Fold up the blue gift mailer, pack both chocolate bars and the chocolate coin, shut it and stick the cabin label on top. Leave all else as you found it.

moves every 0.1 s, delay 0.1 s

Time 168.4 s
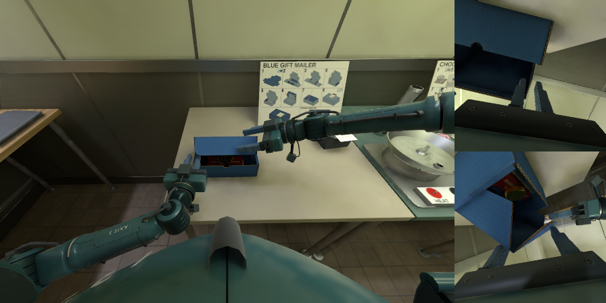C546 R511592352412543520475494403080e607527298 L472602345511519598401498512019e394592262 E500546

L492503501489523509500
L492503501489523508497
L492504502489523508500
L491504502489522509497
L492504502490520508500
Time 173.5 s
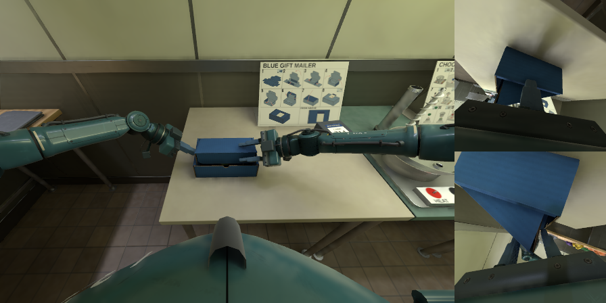C546 R511605350412542521505553416043e609544297 L469612361567572517474501597000e391551292 E500546

hold
hold
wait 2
R500504497489505501503
R500507492481509501496
R501512490482508499500
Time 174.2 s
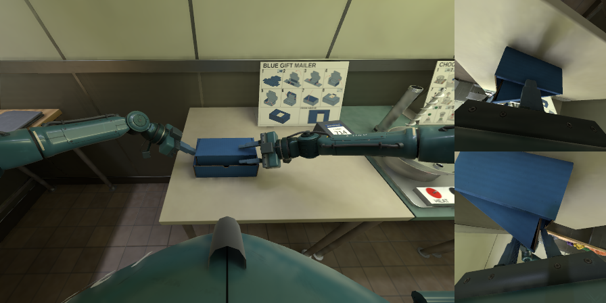C546 R511606349413544521501545411043e609542297 L469612361567572517474501597000e391551292 E500546

R501515491487506496500
R500511495492503497500
hold
R500502501499500499500
hold
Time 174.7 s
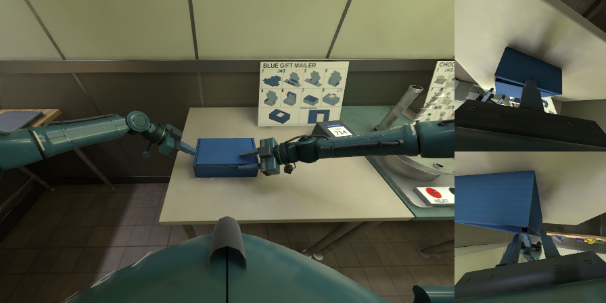C546 R511611346416550520496531405039e608539299 L469612361567572517474501597000e391551292 E500546

R500501501
hold
R500504501
R500506501
R500507501
